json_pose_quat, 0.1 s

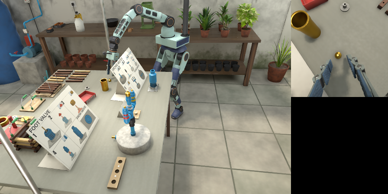R 748 -30 72, 36 4 -93, 13 -99 0, 47. Base. Camera 1628 1414 915, -55 -62 -56, -72 69 -6
{"arm": {"position": [0.748, -0.030, 0.072], "rotation": [0.010, -0.981, -0.064, -0.183], "gripper": 0.047}, "base": [0.000, 0.000, 0.000]}

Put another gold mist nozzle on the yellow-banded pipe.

{"arm": {"position": [0.753, -0.028, 0.063], "rotation": [0.014, -0.981, -0.063, -0.181]}}
